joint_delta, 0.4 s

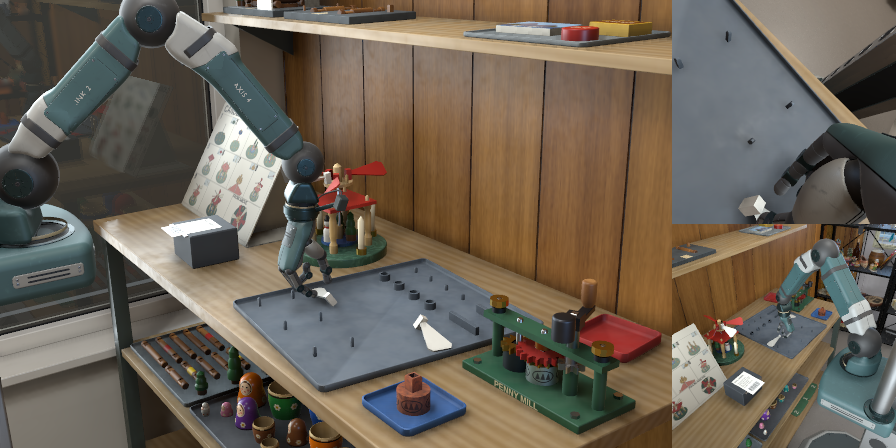R joints 21 37 107 41 159, 521 -175 49, 54 3 -84, -84 1 -54, 11, tips 16 28 124, 16 65 125, 6 43 74. Torso joints 637. Base. Camera -173 -1428 637, 48 82 -31, 86 -51 -3

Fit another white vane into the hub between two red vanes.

R500534474491508499t500500500i500500500m500500500 B500500500
